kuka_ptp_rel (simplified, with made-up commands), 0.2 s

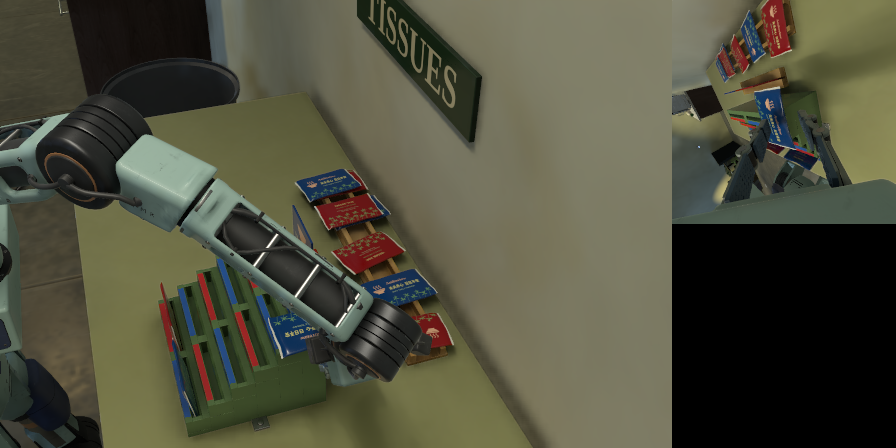R joints 47 60 8 64 25 88 -49, 500 -237 171, 0 70 -71, 0 -71 -70, 50. Torso joints 432. Base. Camera 274 -968 971, 25 75 -61, 95 -32 -1

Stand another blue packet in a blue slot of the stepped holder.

PTP_REL {A1 1.14, A2 4.30, A3 1.17, A4 -4.33, A5 1.61, A6 4.41, A7 -0.01}
GRIP(41.6)
